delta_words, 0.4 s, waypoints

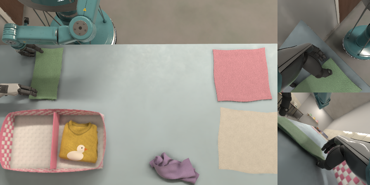R -494 1235 294, 54 84 -3, 84 -54 -5, 41, tips 15 21 124, 21 77 125, 4 76 125. L -484 1237 492, 52 85 -3, 85 -52 -5, 42, tips 15 -16 124, 21 -73 125, 4 -74 124. Base. Camera 2042, 0 97 23, 100 0 0

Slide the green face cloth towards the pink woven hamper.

R left 4 up 8 tipleft 1 open 10t500491501i500500500m500501500 L left 4 up 8 tipright 1 open 8t500500500i500491501m500492501 B500500500
